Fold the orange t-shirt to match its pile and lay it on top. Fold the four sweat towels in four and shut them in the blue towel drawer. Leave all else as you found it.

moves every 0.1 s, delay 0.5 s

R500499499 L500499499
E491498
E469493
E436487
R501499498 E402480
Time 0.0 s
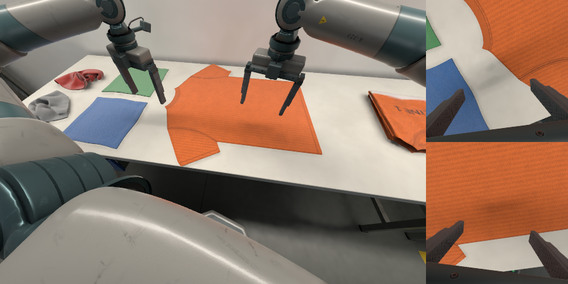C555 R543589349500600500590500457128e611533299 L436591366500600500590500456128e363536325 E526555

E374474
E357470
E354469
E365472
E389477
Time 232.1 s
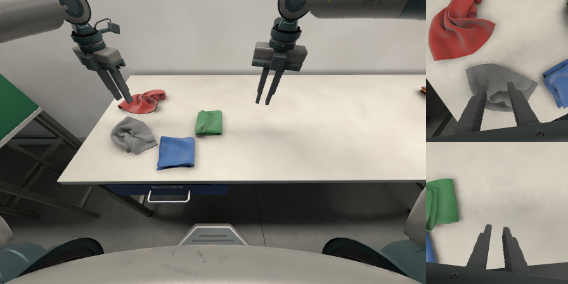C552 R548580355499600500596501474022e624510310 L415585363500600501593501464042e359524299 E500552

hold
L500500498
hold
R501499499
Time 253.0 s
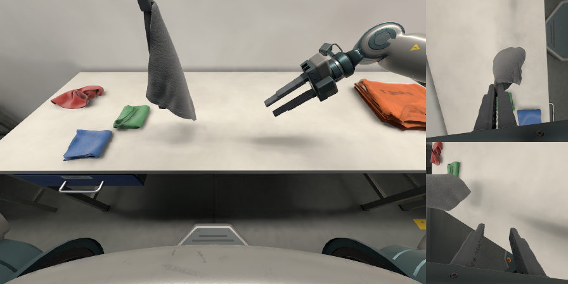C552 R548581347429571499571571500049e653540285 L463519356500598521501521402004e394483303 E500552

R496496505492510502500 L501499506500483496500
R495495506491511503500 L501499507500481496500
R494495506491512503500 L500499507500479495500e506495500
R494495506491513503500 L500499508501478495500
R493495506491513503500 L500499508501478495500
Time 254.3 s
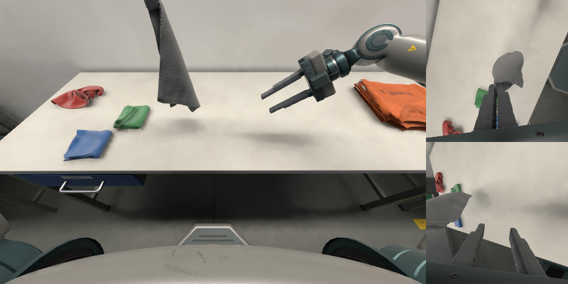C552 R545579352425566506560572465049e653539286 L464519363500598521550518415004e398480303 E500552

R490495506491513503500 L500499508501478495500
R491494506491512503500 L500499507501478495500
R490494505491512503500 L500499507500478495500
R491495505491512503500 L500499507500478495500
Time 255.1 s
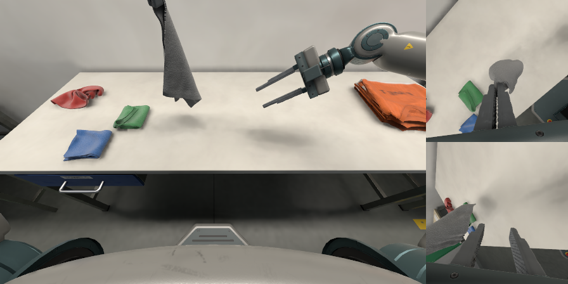C552 R540576356424563514542565437049e651535287 L465519368500598521585511448004e402478303 E500552

R489494505491512505500 L499499507501478495500
R488493505491511506500 L499499507501478495500
R488494505491511507500 L499499507500478495500
R487494505491511507500e495492505 L500499507500478495500
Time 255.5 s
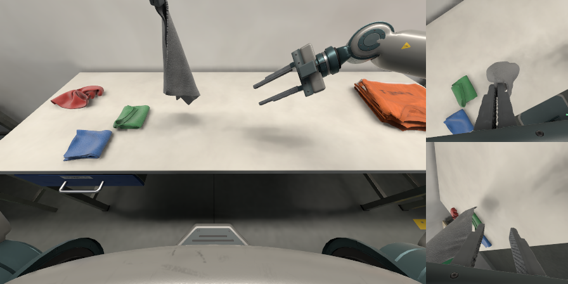C552 R537574358424562518531559425050e650533288 L466519371500598521595506469004e404477303 E500552

R487494505491511507503 L500499507500478496500
R486493505491512507500 L500499507500478496500e511497501
R486493505491512507500 L499499507500478495500e511497501
R486493505491512506500 L499498507501478495500
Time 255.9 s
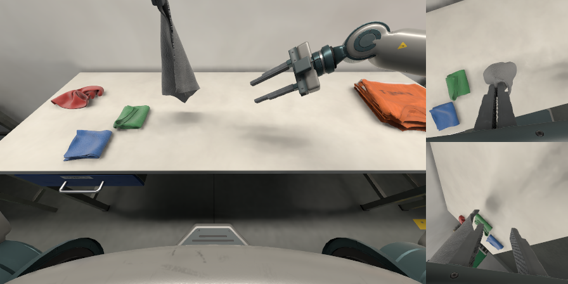C552 R534573360423560521518552417052e649531289 L466519373500598521600501492004e406476303 E500552

R485493505491511506500 L499499507501478495500
R484493505491511507500 L499499507501478495500
R484493506491511507500 L499500507500478495500
R484493506491511507500 L499499507500478495500
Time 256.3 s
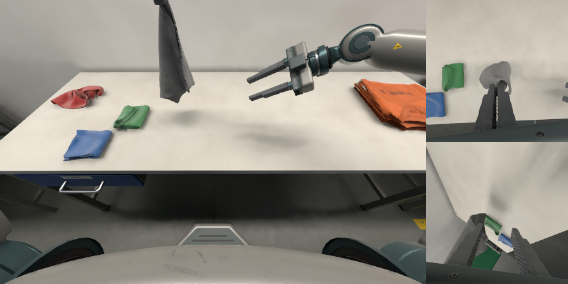C552 R530571362421556525503544410055e648528291 L466519376500598521599497516004e409475303 E500552

R483493505491511507503 L498499507500478495500
R483493505491511507500 L498499507500479495500e510498503
R483493505491511506500 L498499507500479495500
R482493505491511506500 L499499507501478495500
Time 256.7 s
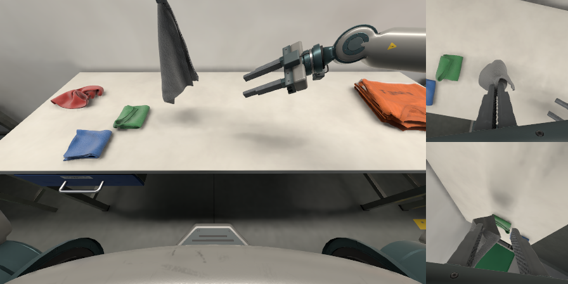C552 R525569364421554529489535407055e645524293 L466519379500598521592492539004e411474303 E500552

R482493505492511506500 L499499507501478496500
R481493505491512507500 L498499507501478496500
R481493505491512507500 L498499507500478495500
R482493505492511506500 L498499506500479495500
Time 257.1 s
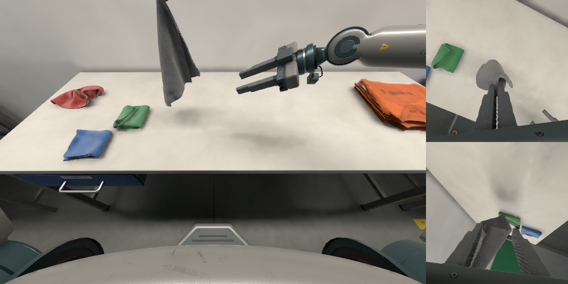C552 R521567366421551534476524406058e641517295 L466519381500598521580488559004e413474303 E500552

R484494504493510505503 L498499505500481496500
R487494504494508504500 L499499504500484497500
R490495503495507504500 L499499503500488497500e508500502
L499499502500492498500
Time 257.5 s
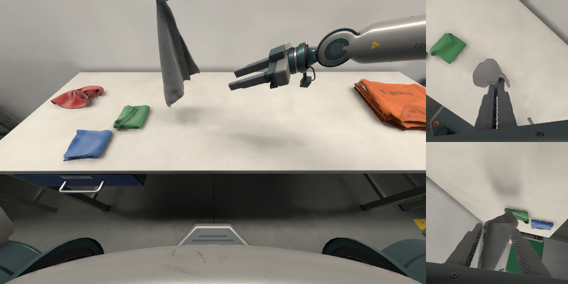C552 R515566368421549538463513408058e634505297 L466519384500598521563484576004e415473304 E500552

R496498500
R498499499
hold
hold
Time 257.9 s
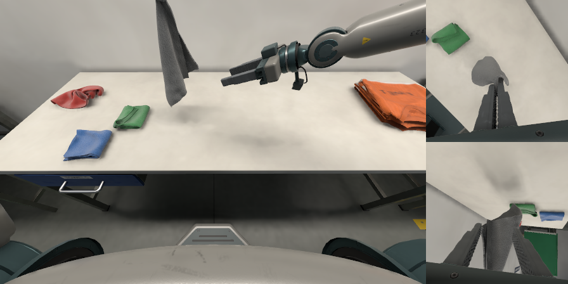C552 R510564370423547542453503412061e624493297 L466519386500598521547482587004e418474304 E500552

hold
hold
hold
hold
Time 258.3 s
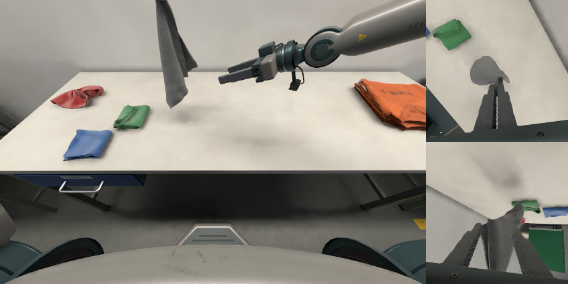C552 R509563370423547544451500413061e622491297 L465518386500598521542481589004e418473304 E500552

hold
hold
hold
hold
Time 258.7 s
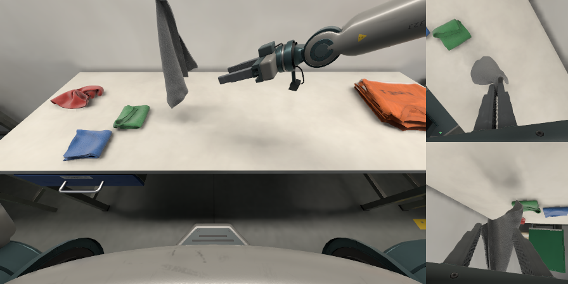C552 R509563370423547544451500413061e622491297 L465518386500598521542481589004e418473304 E500552

hold
hold
hold
hold
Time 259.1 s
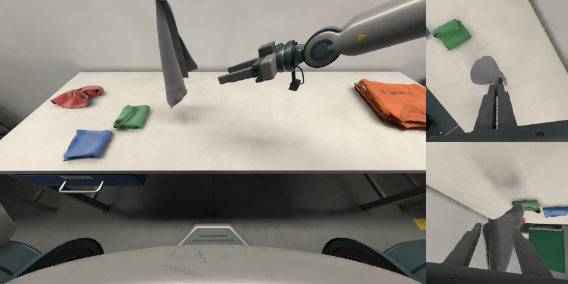C552 R509563370423547544451500413061e622491297 L465518386500598521542481589004e418473304 E500552

hold
hold
hold
hold
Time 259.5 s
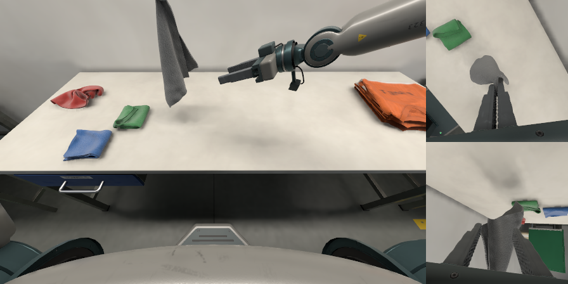C552 R509563370423547544451500413061e622491297 L465518386500598521542481589004e418473304 E500552

hold
hold
hold
hold
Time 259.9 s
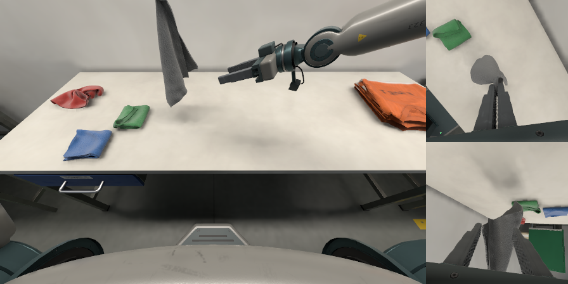C552 R509563370423547544451500413061e622491297 L465518386500598521542481589004e418473304 E500552

hold
hold
hold
hold
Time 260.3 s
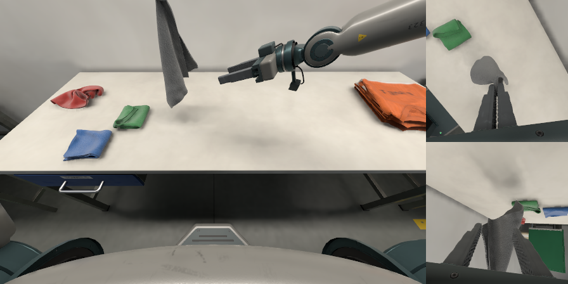C552 R509563370423547544451500413061e622491297 L465518386500598521542481589004e418473304 E500552

hold
hold
hold
hold
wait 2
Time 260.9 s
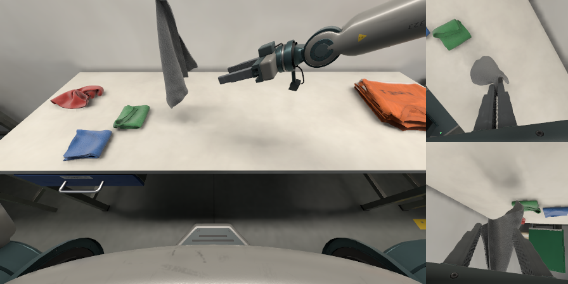C552 R509563370423547544451500413061e622491297 L465518386500598521542481589004e418473304 E500552

hold
hold
hold
R496498504500499500497
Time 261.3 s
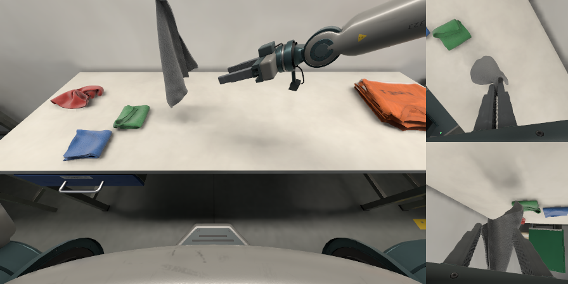C552 R509563370423547544451500413061e622491297 L465518386500598521542481589004e418473304 E500552

R493497510
R488496518500497500500
R485496524500497500496
R482496528500496501500
R479496531500496501497
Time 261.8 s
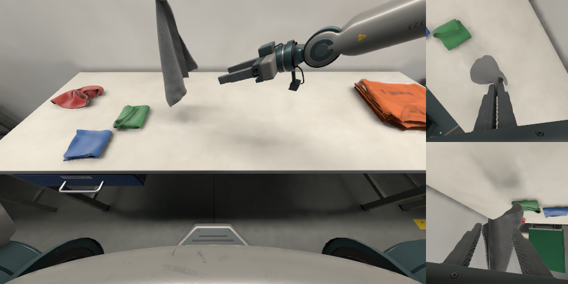C552 R509563371423547544451500413058e622491297 L465518386500598521542481589004e418473304 E500552

R476496530500495501500
R474496529501495501497
R473497526501495501500
R472498523501495501497
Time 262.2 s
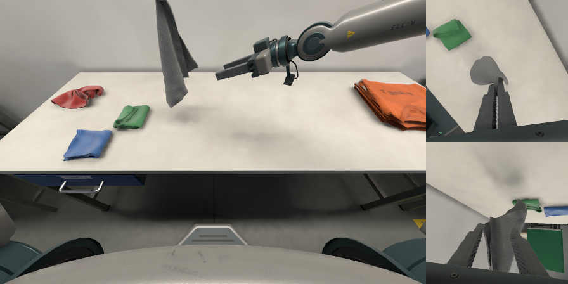C552 R505562377422547541454500411054e623500304 L465518386500598521542481589004e418473304 E500552

R471498521501496501500
R470499518501496501500
R469503516
R468507514
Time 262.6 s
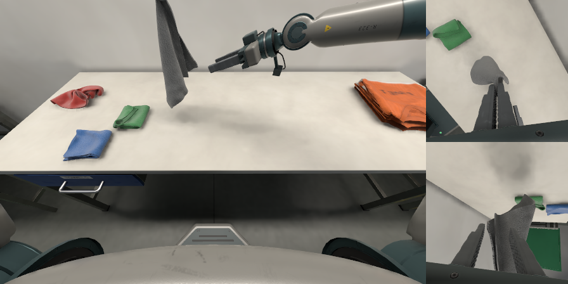C552 R497562387419547537459500409048e620513314 L465518386500598521542481589004e418473304 E500552

R469511512
R471514510500500500497
R475514507
R480513505
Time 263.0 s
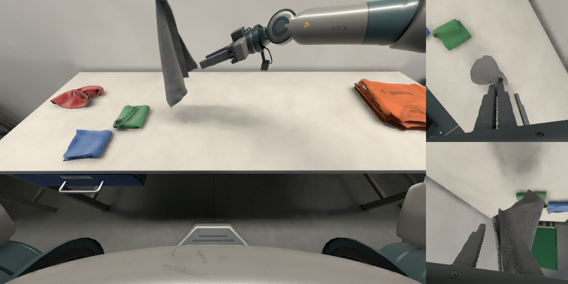C552 R489562393417546533463500407045e613520322 L465518386500598521542481589004e418473304 E500552

R488508503
hold
hold
R499499499
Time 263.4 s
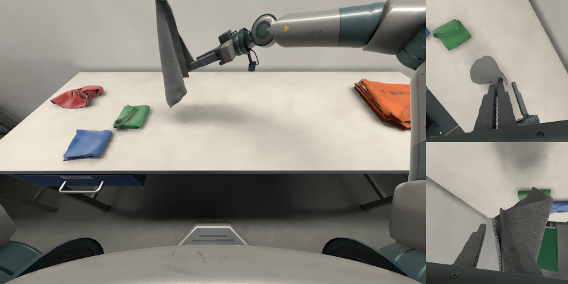C552 R479566397417546532464500407042e605522327 L465518386500598521542481589004e418473304 E500552

hold
hold
hold
hold
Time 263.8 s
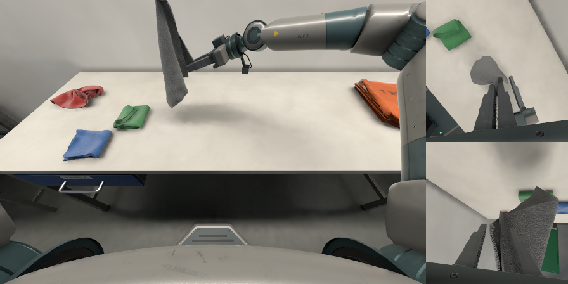C552 R476568398417546533463500407042e602523329 L465518386500598521542481589004e418473304 E500552

R500499498
hold
hold
hold
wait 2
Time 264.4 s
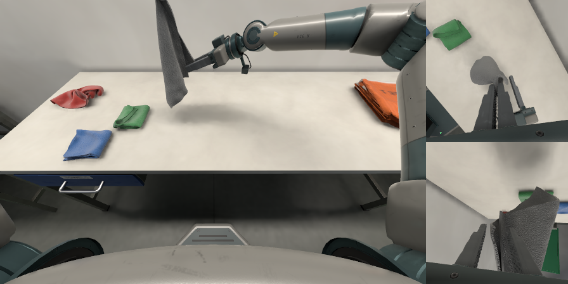C552 R476568398417546533463500407042e602523329 L465518386500598521542481589004e418473304 E500552

R500499499501500500460
R500499499501500500460
R500499499500500500467
hold
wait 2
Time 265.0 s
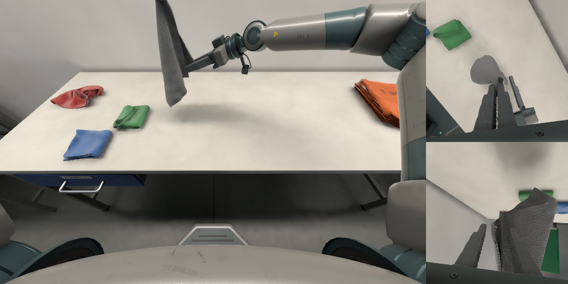C552 R476568398417546533463500407042e602523329 L465518386500598521542481589004e418473304 E500552

hold
hold
hold
hold
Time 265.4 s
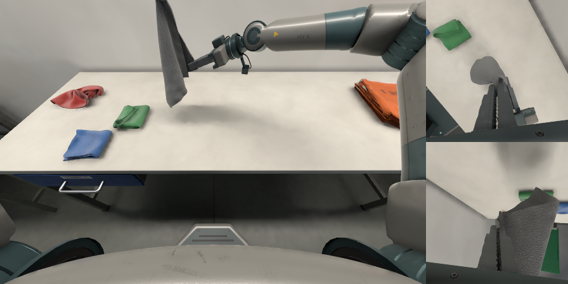C552 R476568398417546533463500407003e602523329 L465518386500598521542481589004e418473304 E500552

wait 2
R503498498500500499500 L500500498500502500500
R507498497500499498500 L499501498500505501500
R512497495499498497500 L499502498500509502500
R515497494499497495500 L498503499499512502500
R518496493498497494500 L499504499499515503500
R519496493498497493500 L498505499499517503500
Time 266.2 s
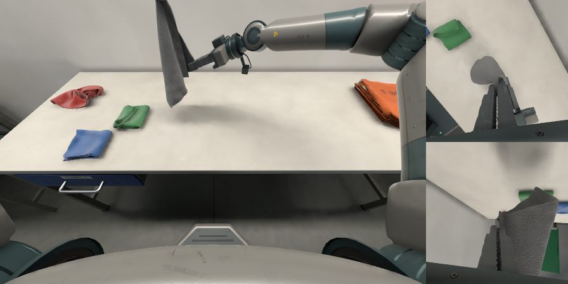C552 R476568398417546533463500407003e602523329 L465518386500598521542481589004e418473304 E500552

R520496493498496493500 L498505498499518503500
R520496493498496493500 L497505498499519503500
R520496493498496493500 L498505497499520503500
R519496493497496493500e503493497 L498505498499520504500e499506507
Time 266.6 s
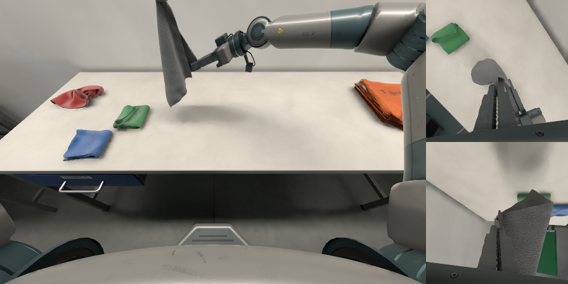C552 R481568397419550530465500406003e604522328 L465520386500598520553483583004e417474305 E500552

R518495493497496492500e501492497 L498505498499520504500e499506507
R517495493497496492500 L498505498499520504500e500506507
R517495493498496492500 L497505497499520504500e499507507
R516495494498496492500 L497506497498519503500
